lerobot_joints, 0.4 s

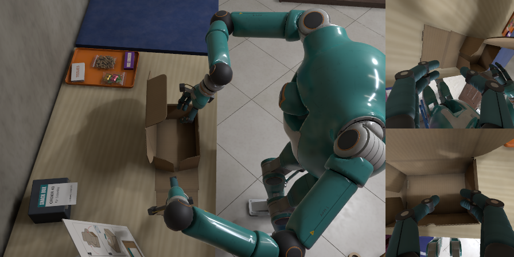R joints 81 43 -60 117 -131 99 -7, 497 -72 116, 49 -3 -87, -1 -100 3, 39, tips 0 -29 145, 12 28 147, -12 28 146. L joints 54 52 -12 82 -87 98 -52, 526 244 122, -2 -62 -79, 20 -77 60, 39, tips 0 29 145, 12 -28 146, -12 -28 147. Torso joints 451. Base. Camera 552 753 1171, -7 -58 -81, -100 5 4
{"right_j1.pos": 80.8, "right_j2.pos": 42.7, "right_j3.pos": -59.8, "right_j4.pos": 117.3, "right_j5.pos": -131.3, "right_j6.pos": 99.2, "right_j7.pos": -6.7, "right_grip.pos": 31, "right_thumb_x.pos": 0.0, "right_thumb_y.pos": -28.5, "right_thumb_z.pos": 145.3, "right_index_x.pos": 11.5, "right_index_y.pos": 27.6, "right_index_z.pos": 146.6, "right_middle_x.pos": -11.5, "right_middle_y.pos": 28.1, "right_middle_z.pos": 146.3, "left_j1.pos": 54.2, "left_j2.pos": 51.7, "left_j3.pos": -11.9, "left_j4.pos": 82.2, "left_j5.pos": -87.1, "left_j6.pos": 97.7, "left_j7.pos": -51.5, "left_grip.pos": 31, "left_thumb_x.pos": 0.0, "left_thumb_y.pos": 28.7, "left_thumb_z.pos": 145.4, "left_index_x.pos": 11.5, "left_index_y.pos": -27.7, "left_index_z.pos": 146.2, "left_middle_x.pos": -11.5, "left_middle_y.pos": -27.9, "left_middle_z.pos": 146.5, "t1.pos": 451.5, "forward.pos": 0.0, "left.pos": 0.0, "turn_left.pos": 0.0}

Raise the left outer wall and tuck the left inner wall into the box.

{"right_j1.pos": 80.3, "right_j2.pos": 34.3, "right_j3.pos": -65.3, "right_j4.pos": 96.5, "right_j5.pos": -130.1, "right_j6.pos": 92.5, "right_j7.pos": -15.7, "right_grip.pos": 31, "right_thumb_x.pos": 0.0, "right_thumb_y.pos": -28.8, "right_thumb_z.pos": 145.4, "right_index_x.pos": 11.5, "right_index_y.pos": 27.7, "right_index_z.pos": 146.5, "right_middle_x.pos": -11.5, "right_middle_y.pos": 27.4, "right_middle_z.pos": 146.2, "left_j1.pos": 53.3, "left_j2.pos": 50.1, "left_j3.pos": -23.1, "left_j4.pos": 85.6, "left_j5.pos": -103.7, "left_j6.pos": 94.4, "left_j7.pos": -61.2, "left_grip.pos": 31, "left_thumb_x.pos": 0.0, "left_thumb_y.pos": 29.7, "left_thumb_z.pos": 144.8, "left_index_x.pos": 11.5, "left_index_y.pos": -27.8, "left_index_z.pos": 146.1, "left_middle_x.pos": -11.5, "left_middle_y.pos": -27.5, "left_middle_z.pos": 146.4, "t1.pos": 451.1, "forward.pos": -0.1, "left.pos": 0.0, "turn_left.pos": 0.0}
